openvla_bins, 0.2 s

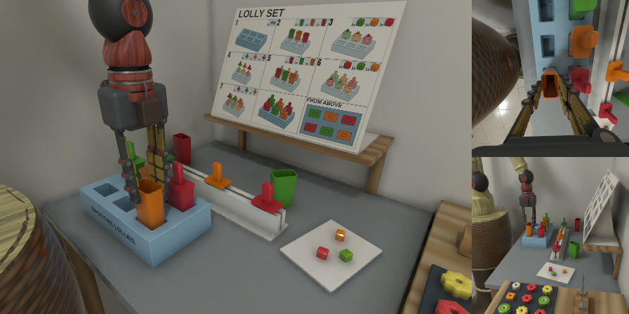R -159 53 502, -1 91 42, 65 -32 69, 36. Camera 394, 1 -91 -42

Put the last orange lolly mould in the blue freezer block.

128 142 134 128 128 128 66
